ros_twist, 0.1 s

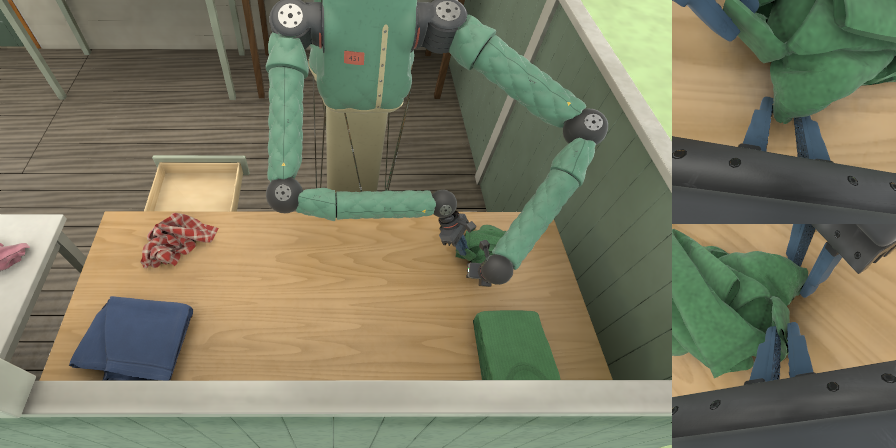R 631 333 878, 33 47 -82, 81 -58 -1, 10. L 702 378 835, -41 6 -91, 14 99 0, 25. Base. Camera 1387 -121 2116, -57 1 -82, 2 100 1

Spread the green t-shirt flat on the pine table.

right_twist: {linear: {x: 0.000, y: 0.000, z: 0.000}, angular: {x: 0.00, y: 0.00, z: 0.00}}
right_gripper: {position: 0.010}
left_twist: {linear: {x: 0.000, y: 0.000, z: 0.000}, angular: {x: 0.00, y: 0.00, z: 0.00}}
left_gripper: {position: 0.022}
cmd_vel: {linear: {x: 0.000, y: 0.000}, angular: {z: 0.00}}
